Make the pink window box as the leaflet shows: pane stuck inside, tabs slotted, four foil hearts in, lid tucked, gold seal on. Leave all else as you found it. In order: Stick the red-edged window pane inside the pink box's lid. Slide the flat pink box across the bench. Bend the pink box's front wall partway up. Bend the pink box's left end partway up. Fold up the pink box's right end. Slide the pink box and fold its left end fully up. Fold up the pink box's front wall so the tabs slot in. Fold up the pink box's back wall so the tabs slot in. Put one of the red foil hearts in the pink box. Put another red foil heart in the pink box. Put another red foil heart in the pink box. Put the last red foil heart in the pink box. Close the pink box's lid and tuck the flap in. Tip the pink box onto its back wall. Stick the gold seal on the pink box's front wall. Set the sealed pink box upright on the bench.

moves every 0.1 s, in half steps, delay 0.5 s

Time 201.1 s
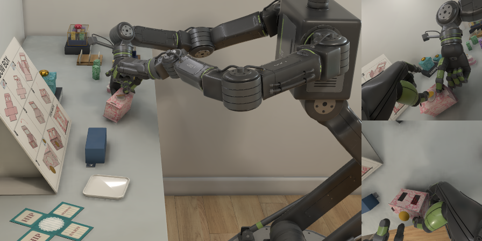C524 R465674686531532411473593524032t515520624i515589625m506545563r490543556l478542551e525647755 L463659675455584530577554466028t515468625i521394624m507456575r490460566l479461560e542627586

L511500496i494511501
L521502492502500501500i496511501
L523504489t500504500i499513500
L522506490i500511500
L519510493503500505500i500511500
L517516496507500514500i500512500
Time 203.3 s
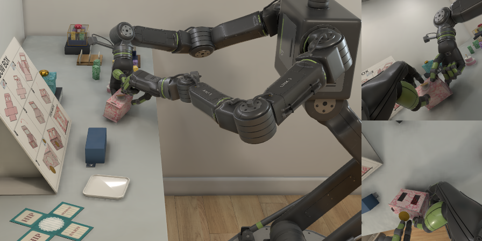C524 R465674686531532411473593524032t515520624i515589626m506545563r490543556l478542551e526647755 L468666672443574536568567471018t515476624i515430625m506456574r490460566l479461559e551643582

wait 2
L502504494
L502508491
L504508493
L504504498
L503502500
L503502500
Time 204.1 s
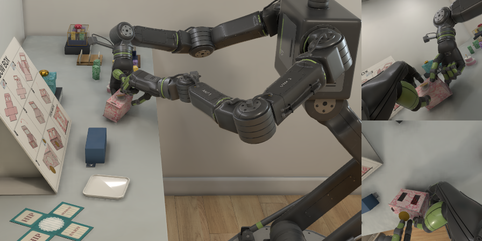C524 R464674686531532411473593524032t515520624i515589626m506545563r490543556l478542551e526647755 L468666672443574536568567471020t515478625i515429625m506456575r490460566l479461560e550643582

hold
hold
hold
L505498504
L505496507
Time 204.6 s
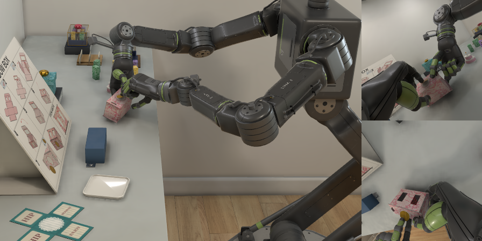C524 R464674686531532411473593524032t515520624i515589626m506545563r490543556l478542551e526647755 L468668671443574536568567471020t515478625i515429625m506456575r490460566l479461560e552645581

L505496510
L506498508
L505500507
L502502504
Li500501500
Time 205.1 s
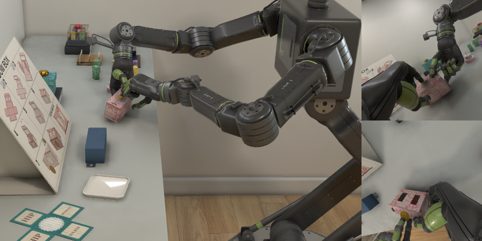C524 R464674686531532411473593524032t515520624i515589626m506545563r490543556l478542551e526647755 L468668671443574535568567471021t515478625i515428625m506456575r490460566l479461560e552645581

hold
hold
L503500500i500502500
L502502501
L503502503
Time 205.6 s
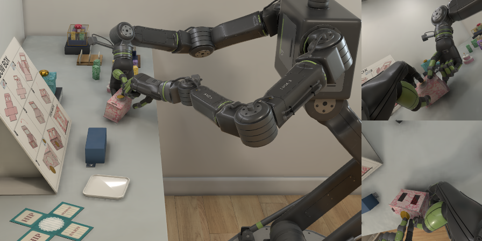C524 R465674686531532411473593524032t514520624i515589626m506545563r490543556l478542551e526647755 L469668672442574536568567471021t515478625i515428625m506456575r490460566l479461560e551646582

L503502503
hold
L502500501
Li500502500
hold
hold
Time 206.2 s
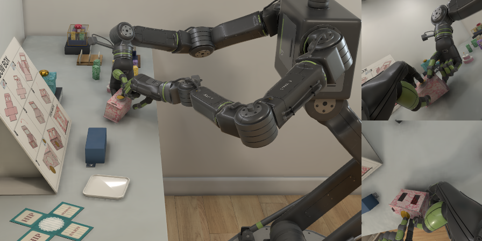C524 R465674686531532411473593524032t514521624i515590626m506545563r490543556l478542551e526647755 L469669672442574536568567471021t515478625i515428625m506456575r490460566l479461560e552646582

L502500501
L502502501
hold
L502502501
L502502501
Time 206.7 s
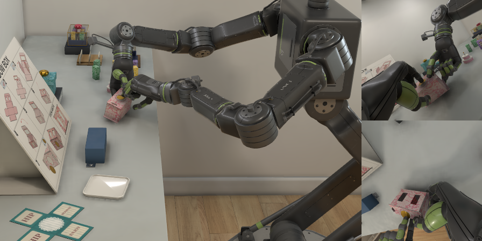C524 R464674686531532411473593524032t514521624i515590626m506545563r490543556l478542551e526647755 L469669672442574536568567471020t515478625i515428626m506456575r490460566l479461560e552646582

Rt501508499
hold
Li501503499
hold
hold
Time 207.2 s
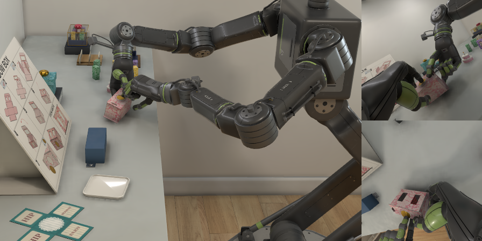C524 R464674686531532411473593524032t514521624i515590626m506545563r490543556l478542551e526647755 L469670672442574536568567471021t515478625i515428626m506456575r490460566l479461560e552647582

hold
L502502501
hold
L502504501
L500504500
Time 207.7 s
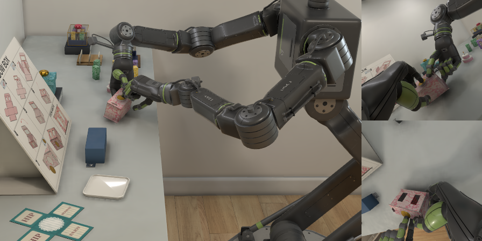C524 R465674686531532411473593524032t514521624i515590626m506545563r490543556l478542551e526647755 L469670672442574536568567471020t515478625i515429625m506456575r490460566l479461560e552647582

L500504500i500503500
L500504500
hold
hold
Li500504500
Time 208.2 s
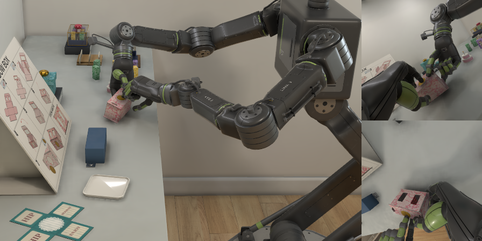C524 R465674686531532411473593524032t514521624i515590626m506545563r490543556l478542551e526647755 L469671672442574536568567471021t515478625i515428625m506456575r490460566l479461560e552647582

hold
hold
hold
L497500503
L495498506i500505499
L492496509
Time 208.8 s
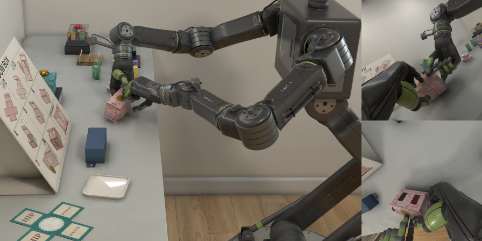C524 R464674686531532411473593524032t515521624i515590626m506545563r490543556l478542551e525647755 L469671672442573536568568471021t515478625i515428626m506456575r490460566l479461560e552648582

L491496508
L489498504i501501500
L488498495e493490502
L491500489i501500500e497492497
L496504486i500499501e502496494
L503504487e505500494
L509504489i499500500e508502494
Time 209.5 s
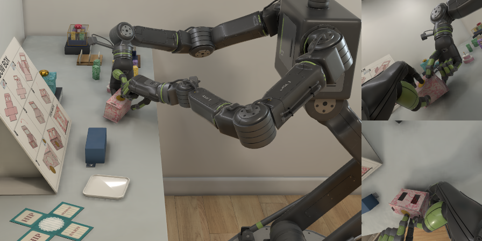C524 R464674686531532411473593524032t515521624i515590625m506545563r490543556l478542551e525647755 L467670673442573536568567471019t515478625i515431625m506456574r490460566l479461560e551647584

L512504495e507504495
L513502501e503504500
L505500507e496502505
L499498510i500503499e491500511
L498498509e492498509
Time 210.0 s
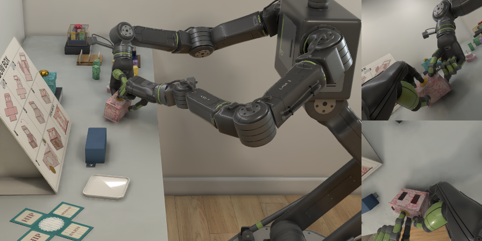C524 R464674686531532411473593524032t516521624i515590625m506545563r490543556l478542551e525647755 L466670671442574536568567471020t515478625i516429626m506456575r490460566l479461560e551646582

L500498506e496500505
L503494503e497496500
L507488498i501502500e498490496
L509478492e501484490
L516472488i500500501e506482484
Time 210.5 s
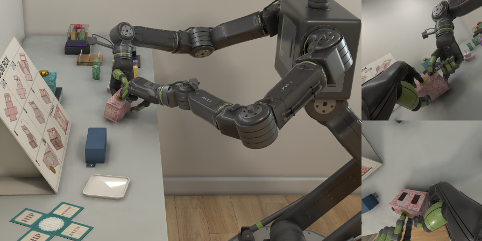C524 R465674686531532411473593524032t515521624i515590625m506545563r490543556l478542551e525647755 L467671671442574536568567471021t515478625i515428625m506456575r490460566l479461560e552647582

L520472483i500499501e513480477
L523474480
L515482486
hold
L502498501
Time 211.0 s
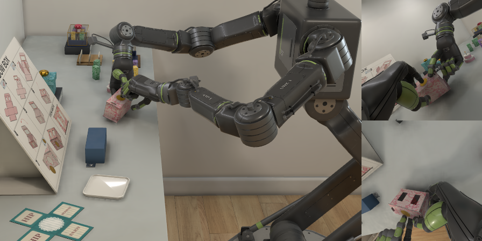C524 R464674686531532411473593524032t515520624i515590626m506545563r490543556l478542551e525647755 L468669671443574536568567471020t515478625i515430625m506456575r490460566l479461560e551645581

hold
L504496498500498500500
R504494498502498507500 L513484488499494502500
R507490498504494514500 L522472474497488503500
R508490499507492522500 L526466467497486503500
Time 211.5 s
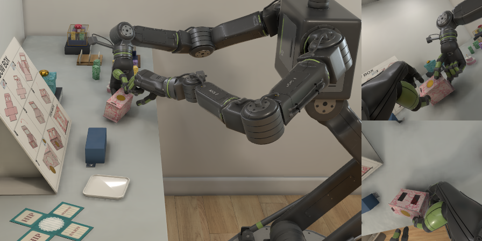C524 R465674686531532411473593524032t515520624i515590626m506545563r490543556l478542551e525647755 L472664667443574536568567471020t515478625i515429626m506456575r490460566l479461560e554641577

R508492499509492526500 L528466466497486503500
R510494498509490532500 L526466467496486505500
R513496498509488535500 L526466467496486505500
R514498499509488535500 L526466470497486503500
R513498501508490536500 L526466470497486503500e515478483
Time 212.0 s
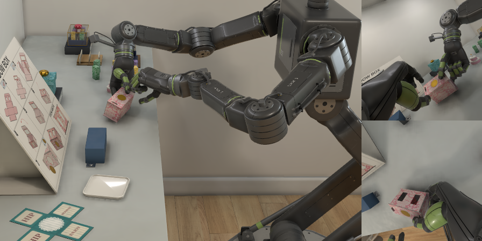C524 R465673686531535412468591525032t515520624i515590626m506545563r490543556l478542551e526647756 L474661664440573532569568474020t515478625i515429626m506456575r490460566l479461560e556640575

R513500501506490535500 L526466467496486505500
R514502499506490535500 L525470469496488505500
R514504499508490536500 L516482482
R513504501508490536500 L505492494498498499500
R513504501505492537500
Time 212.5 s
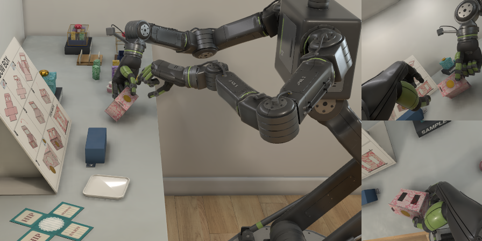C524 R468673685526553419437573528032t515520624i515589626m506545563r490543556l478542551e529650762 L482651654434572521570569482020t515478625i515429626m506456575r490460566l479461560e562637570

R511506502505492537500
R513508503505492537500 L502498504
R513508501504492535500
R511510502503492532500
R509510502505494531500e523516520
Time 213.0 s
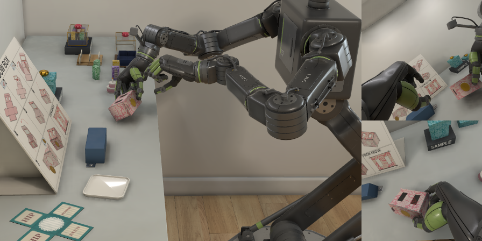C524 R470675685513565425414545525032t515520624i515589626m506545563r490543556l478542551e533655769 L486646648431571515570570485020t515478625i515429626m506456575r490460566l479461560e565633566

R509510502502496528500e520514517
R507510501500496524500
R506510502501496520500
R506508502501498514500
R503506503501498508500
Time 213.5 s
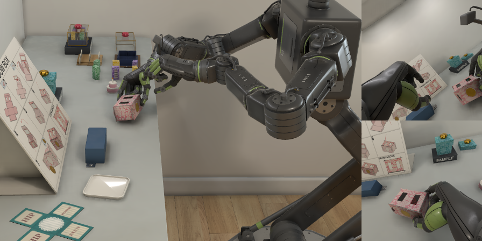C524 R472678685498570428403517519032t515520624i515589626m506545563r490543556l478542551e540661775 L485646648431571514570570485020t515478625i515429626m506456575r490460566l479461560e565633567

hold
hold
hold
R502500501t500504499i500495500
Rt500499500i500499500
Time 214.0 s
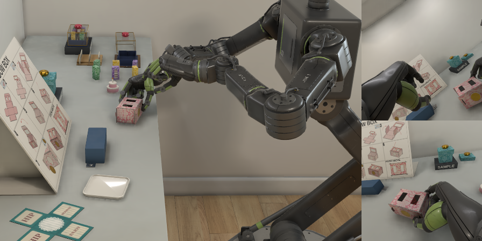C524 R473681686486569429401496516032t515520624i515589626m506545563r490543556l478542551e545665779 L485646648431571514570570485020t515478625i515429626m506456575r490460566l479461560e565633567

Rt500498500i500502500
Rt500496500i500505500
Rt500484500i500511500m500499503r500499502l500499501
Rt500482500i500508500m500500506r500497503l501497503
Ri500501500m500500506r500498506l500499504
Ri500495500m500500506r500499504l500499503
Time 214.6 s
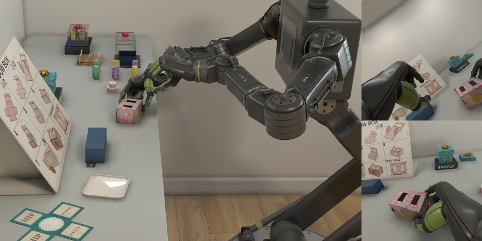C524 R473682686485569429401494515034t515519624i515590625m506545563r490543556l478542551e546665779 L485646648432571515570570485020t515478625i515429626m506456575r490460566l479461560e565633567

Ri500497499m500499505r500500503l501499505
Ri500502498m500499504r500500502l501499504
Ri500500498r500500502l501500504
Rr500500502l500500502
R503492503r500500502
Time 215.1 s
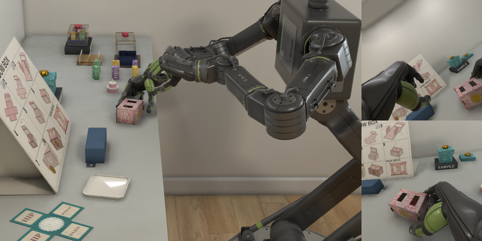C524 R473681686485569429401494515055t515501624i515596627m506544569r490540560l478540554e546665779 L485646648432571515570570485020t515478625i515429626m506456575r490460566l479461560e565633567

R505484510r500500502
R505474515
R505470518
R510464519
R515460519
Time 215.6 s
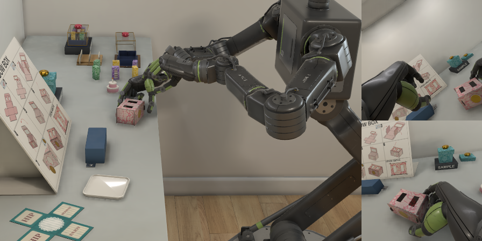C524 R473681686485569429401494515054t515500624i515594625m506543574r490540564l479539559e546665779 L485646648432571515570570485020t515478625i515429626m506456575r490460566l479461560e565633567

R521450521
R530438524
R536426526e499462531
R540420527
R543416530
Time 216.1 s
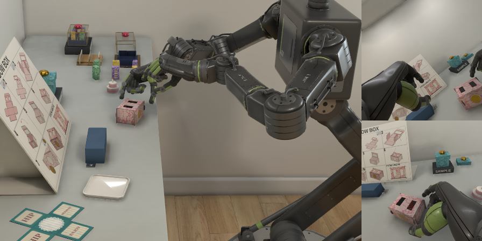C524 R475674690485569429401494515054t515500624i515594625m506543574r490540566l479539560e546662782 L485646648432571515570570485020t515478625i515429626m506456575r490460566l479461560e565633567

R543416530
R534434522
R518468510
hold
hold
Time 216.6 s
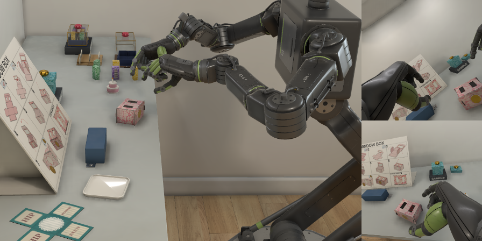C524 R482658696485569429401494516054t515500624i515594625m506543574r490540566l479539560e546654790 L485646648431571515570570485020t515478625i515429626m506456575r490460566l479461560e565633567

hold
hold
hold
hold
hold
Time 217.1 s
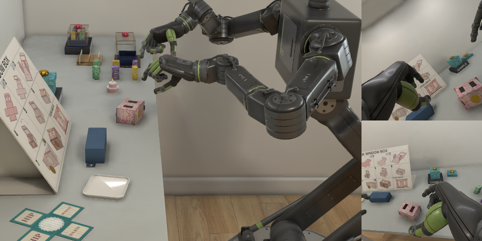C524 R489645701485569429401494515054t515500624i515594625m506543574r490540566l479539560e546648794 L485646648432571514570570485020t515478625i515429626m506456575r490460566l479461560e565633567

hold
hold
hold
hold
hold
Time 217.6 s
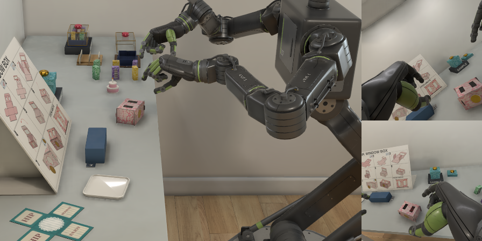C524 R489645701485569429401494515054t515500624i515594625m506543574r490540566l479539560e546648794 L485646648432571514570570485020t515478625i515429626m506456575r490460566l479461560e565633567

hold
hold
hold
hold
hold
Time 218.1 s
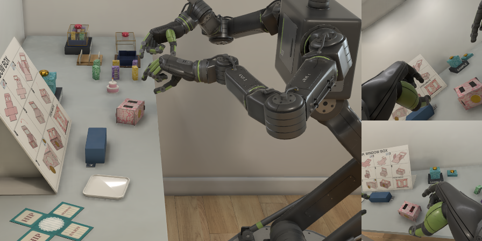C524 R489645701485569429401494515054t515500624i515594625m506543574r490540566l479539560e546648794 L485646648432571514570570485020t515478625i515429626m506456575r490460566l479461560e565633567

done
